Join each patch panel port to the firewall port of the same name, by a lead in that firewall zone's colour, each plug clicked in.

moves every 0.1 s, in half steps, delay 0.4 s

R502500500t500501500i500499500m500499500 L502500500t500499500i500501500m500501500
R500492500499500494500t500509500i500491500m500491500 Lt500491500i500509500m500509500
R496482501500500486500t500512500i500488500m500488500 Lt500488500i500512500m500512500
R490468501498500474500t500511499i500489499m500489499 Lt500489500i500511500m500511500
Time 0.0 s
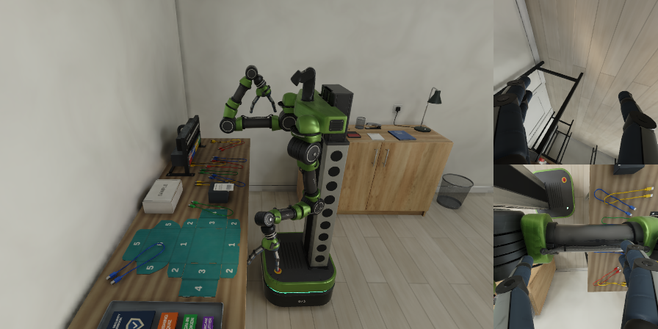C528 R525625659500600500400500497126t500425646i512574647m488574647e471647661 L520771492468588464594533497126t500575645i512426647m488426647e592729561

R486458500497500464500t500510499i500490499m500490499 Lt500489500i500511500m500511500
R484448500495498454500t500511500i500489500m500489500 Lt500489500i500511500m500511500
R484438500494498446500t500512500i500488500m500488500 Lt500489500i500511500m500511500
R484428498493498438500t500512500i500488500m500488500 Lt500489500i500511500m500511500
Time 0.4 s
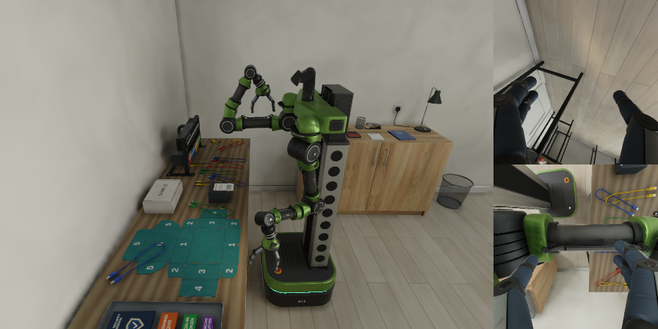C528 R525624660504600500400504497111t500435646i512563647m488563647e471647661 L520771492468588464594533497112t500565646i512436647m488436647e592729561

R484422498492498432500t500512500i500488500m500488500 Lt500489500i500511500m500511500
R481418497490498429500t500512500i500488500m500488500 Lt500489500i500511500m500511500
R479416495488496427500t500512500i500488500m500488500 Lt500489500i500511500m500511500
R477414495486498427500t500512500i500488500m500488500 Lt500489500i500512500m500512500
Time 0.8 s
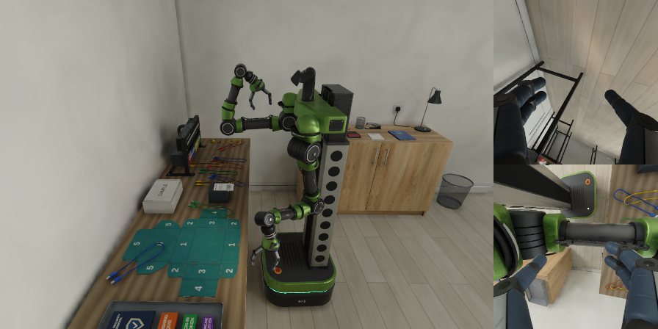C528 R523615660529596497405529495084t500449645i512550647m488550647e472650661 L520771492468588464594533497085t500552646i512449647m488449647e592729561

R475410494484498428500t500512500i500488500m500488500 Lt500488500i500512500m500512500
R473408492482500428500t500512500i500488500m500488500 Lt500488500i500512500m500512500
R468406490480502428500t500505500i500496500m500496500 Lt500487500i500513500m500513500
R462406489480504430500t500510497i500493498m500493498 Lt500494498i500505499m500505499
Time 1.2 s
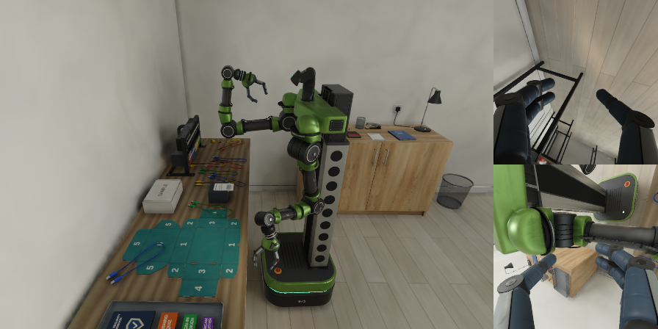C528 R520602659564577493423563491055t500464646i512535647m488535647e472655661 L520771492468588464594533497059t500538646i512463647m488463647e592729561

R456406488478508430500t500504500i500496500m500496500 Lt500483494i500513496m500513496
R450406487478510430500t500503500i500496500m500496500 Lt500495499i500504499m500504499
R443408486476512429500t500502500i500498500m500498500 Lt500488496i500510497m500510497
R435410485476514431500t500515494i500488496m500488496 Lt500504502i500497501m500497501
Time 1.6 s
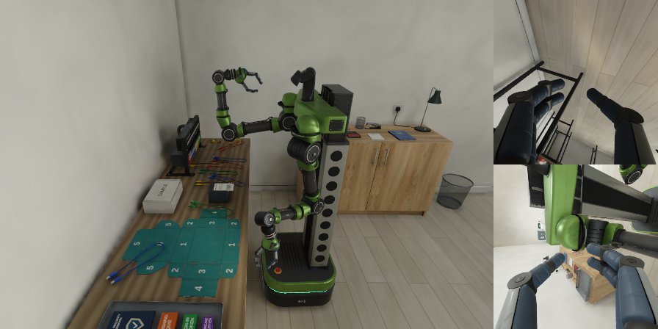C528 R516586657588545487453587484032t500475645i512524647m488524647e473660661 L520771492468588464594533497029t500524646i512477647m488477647e592729561

R429414484478518430500t500499500i500500501m500500501 Lt500506503i500497502m500497502
R423416483478522432500t500505499i500495499m500495499
R417422482480524432500t500493503i500504502m500504502 Li500498501m500498501
R410430481482526432500
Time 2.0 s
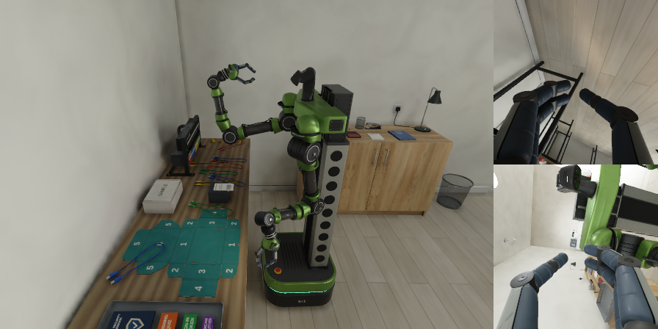C528 R508570655597507479488596473022t500481644i512520646m488520646e475665661 L520771492468588464594533497009t500512642i512486644m488486644e592729561

R404438481484528432500t500495502 Lt500501500
R398446482486530431500
R393454483490528431500
R387466488494522430500
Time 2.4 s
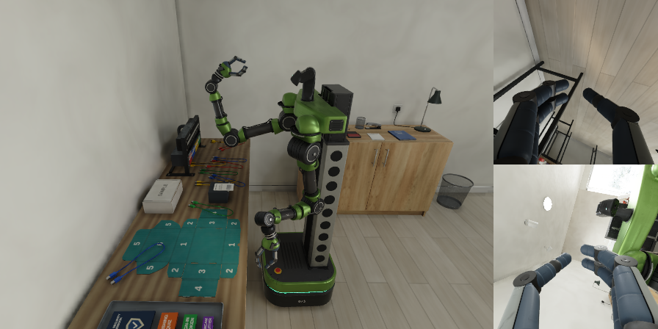C528 R495556652590468469519590462016t500483644i512517646m488517646e476670661 L520771492468588464594533497021t500520646i512481647m488481647e592729561

R386476492498514428500
R382490495499506425500
R382500497501502425500
R383516499501500425500
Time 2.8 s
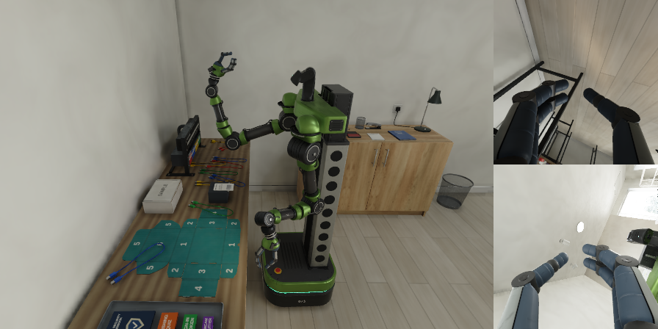C528 R477547649566436461544575451021t500480645i512519647m488519647e478675661 L520771492468588464594533497022t500520646i512481647m488481647e592729561

R383528499501500425500
R384542496502506427500
R386554494506514428500
R390564492510524432500
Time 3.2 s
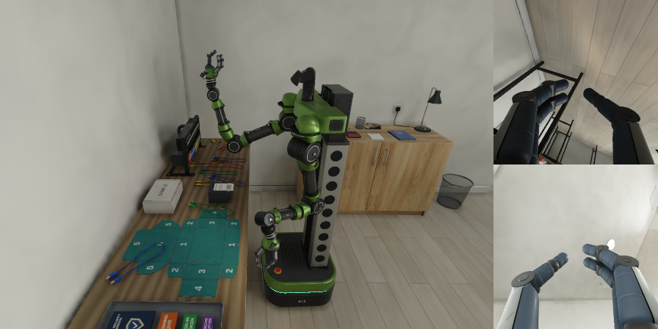C528 R457545648534415459568552448021t500480645i512519647m488519647e481681660 L520771492468588464594533497022t500520646i512481647m488481647e592729561

R398572492515534437500
R404578496520540443500
R411584501525544446500
R418590508527544448500
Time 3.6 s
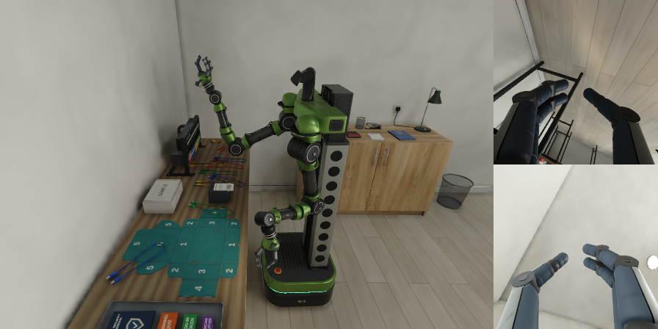C528 R437551648497410457581523446021t500480645i512519647m488519647e483685660 L520771492468588464594533497022t500520646i512481647m488481647e592729561

R423596515529544445500
R430604522529542445500
R439610527528542443500
R446618532528540443500
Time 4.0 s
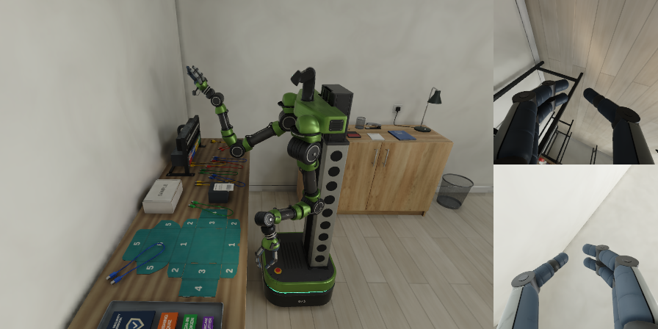C528 R421564647460422453572505431021t500480645i512519647m488519647e485689660 L520771492468588464594533497022t500520646i512481647m488481647e592729561

R454622535528538441500
R465628539528534439500
R476632542525532438500
R486638542525530436500
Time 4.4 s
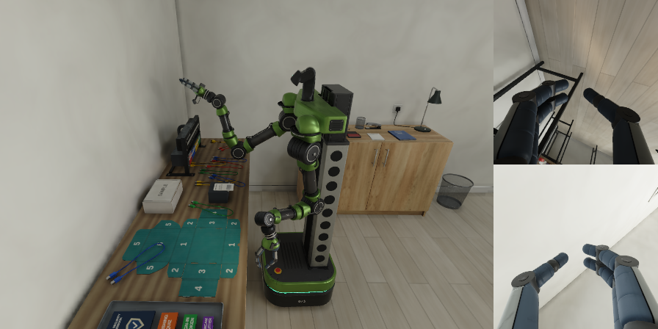C528 R409582650428446455554498416021t500480645i512519647m488519647e487692659 L520771492468588464594533497022t500520646i512481647m488481647e592729561

R496640543523528436500
R508640541523526434500
R520640542521524434500
R529634536517520435500
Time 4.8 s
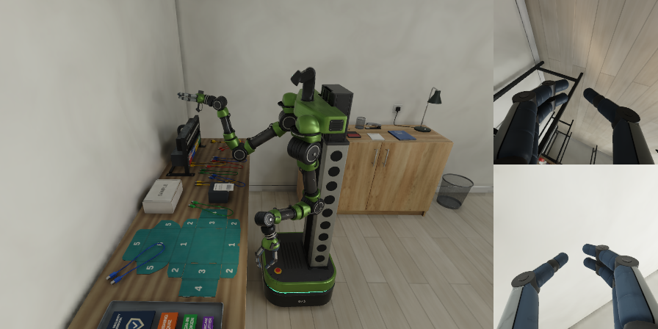C528 R402603657408480466536496407021t500480645i512519647m488519647e489694659 L520771492468588464594533497022t500520646i512481647m488481647e592729561

R537624531515516437500
R540610527512512444500
R543596520509510448500
R541582516506508455500
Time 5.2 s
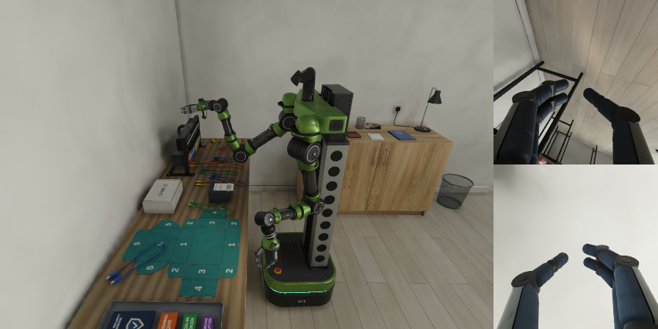C528 R403627664404517479521498402021t500480645i512519647m488519647e491697658 L520771492468588464594533497022t500520646i512481647m488481647e592729561

R538568511505506461500
R529550508504504471500
hold
hold
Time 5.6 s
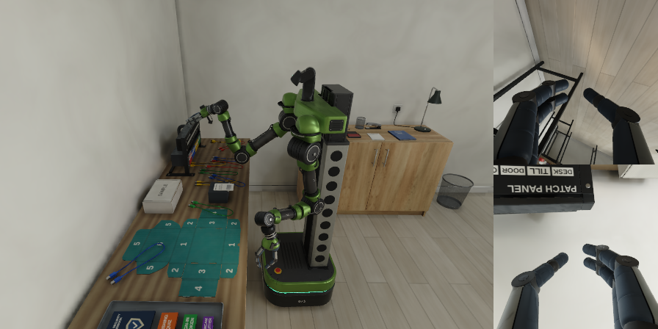C528 R409646668413547487514499401021t500480645i512519647m488519647e492699657 L520771492468588464594533497022t500520646i512481647m488481647e592729561

hold
hold
hold
hold
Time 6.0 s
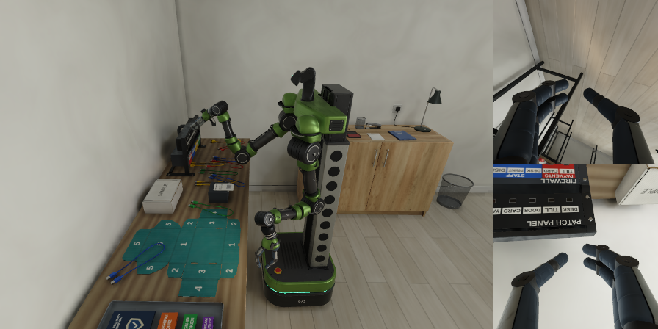C528 R413654670420560490511499401021t500480645i512519647m488519647e493699657 L520771492468588464594533497022t500520646i512481647m488481647e592729561

R504498499
hold
R504498501
hold
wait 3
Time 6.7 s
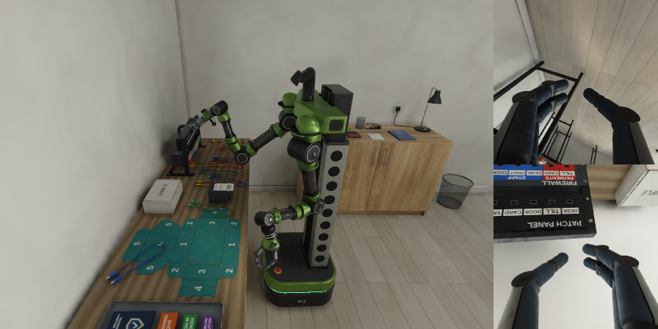C528 R414654670421560490511499401021t500480645i512519647m488519647e493699657 L520771492468588464594533497022t500520646i512481647m488481647e592729561

B501497506
B504491521
R502498500 B507484539
B510478552
B511477556
B509479550
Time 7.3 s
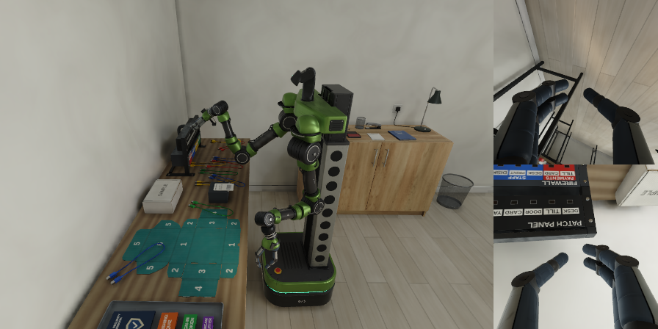C528 R413654669421560490512499401021t500480645i512519647m488519647e493699657 L521771492468588464594533498022t500520646i512481647m488481647e592729561

B506486534
B502494515
hold
hold
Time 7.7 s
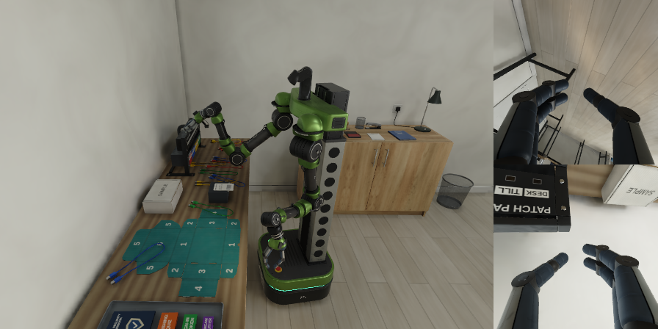C528 R402654653423560479525499403021t500480645i512519647m488519647e482699651 L532771492473588460594533510022t500520646i512481647m488481647e593729570

hold
hold
hold
hold
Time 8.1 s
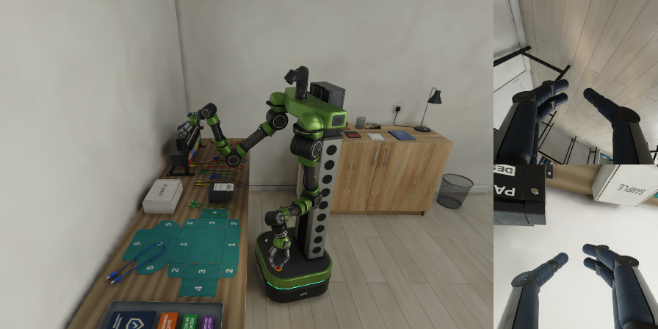C528 R397654646424560475531499405021t500480645i512519647m488519647e477699648 L537771492476588459593533516022t500520646i512481647m488481647e593729574

hold
hold
R502496500 L502498500
R502492500e500492500 L502492500e500492498
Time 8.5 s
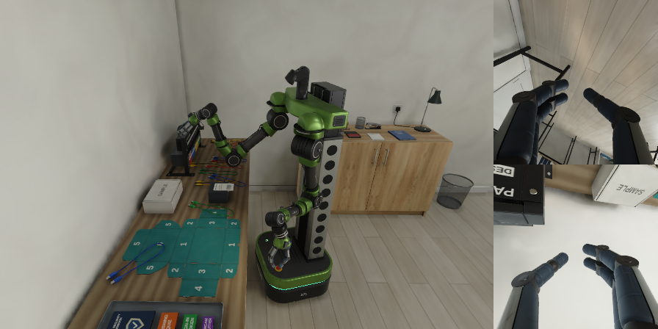C528 R397654645424560475531499405021t500480645i512519647m488519647e477699648 L537771492476588459593533516022t500520646i512481647m488481647e593729574

R502482500e500484500 L502482500e500484498
R502472500e500472500 L500472500e500472498
R502462500e500464500 L500462500e500462498
R502452500e500454500 L500454500e500454498
R502442500e498446500 L502444500e498448498
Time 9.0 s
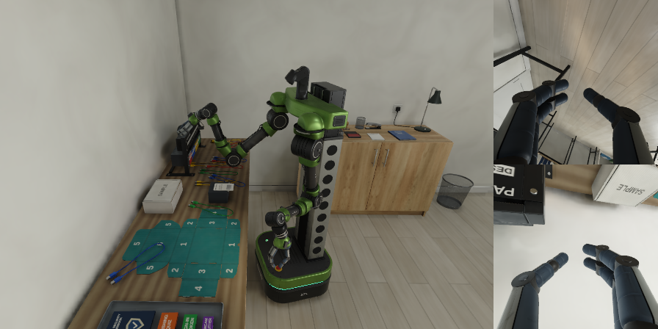C528 R397654645424560475531499405021t500480645i512519647m488519647e477699648 L537771492476588459593533516022t500520646i512481647m488481647e593729574

R502434500e494438500 L502436500e498446498
R502432502e494436500 L502432500e498446498
R504436502e496440500 L502436500e498446498
R504440502e498444500 L502442500e498446498
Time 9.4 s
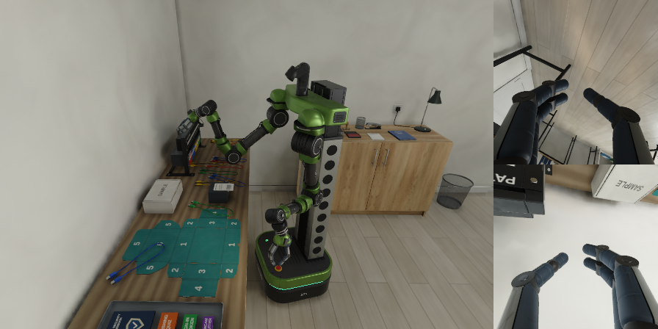C528 R397648645424560475531499405021t500480645i512519647m488519647e477694648 L537766492476588459593533516022t500520646i512481647m488481647e593724574

R504444500e500444500 L502444500e500446498
R502442500e500444500 L500444500e500446498
R502444500e502446500 L500446500e500444498
R502442500e500444500 L500444500e500444498
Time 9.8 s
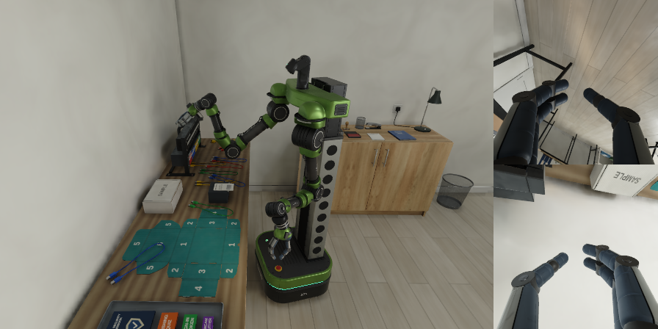C528 R397638645424560475531499405021t500480645i512519647m488519647e476684648 L537755492476588459593533516022t500520646i512481647m488481647e593715574

R502444500e502446500 L502446500e500444500
R502442500e500444500 L502442500e500444500
R502444500e500444500 L502444500e500444500
R502444500e502446500 L502444500e500444498
